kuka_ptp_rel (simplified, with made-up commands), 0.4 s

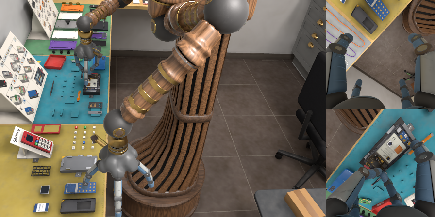R joints 68 60 -113 132 54 -93 69, 439 -190 882, 0 4 -100, 100 0 0, 0, tips 0 -8 178, 116 0 177, 0 10 177, -129 0 171. L joints 107 124 -133 122 -75 39 -95, 262 686 1020, 0 0 -100, 0 -100 0, 195, tips 0 110 179, 110 0 179, 0 -110 179, -110 0 179. Torso joints 416. Base. Camera 255 1367 1937, -13 -76 -64, -99 9 9

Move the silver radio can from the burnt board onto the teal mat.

R: PTP_REL {A1 -0.33, A2 0.52, A3 1.87, A4 1.40, A5 1.60, A6 -1.52, A7 0.49}
R: GRIP(0.6)
R: SET_thumb({thumb_x 0.0, thumb_y -1.0, thumb_z 0.5})
R: SET_middle({middle_x 0.0, middle_y 0.9, middle_z 1.0})
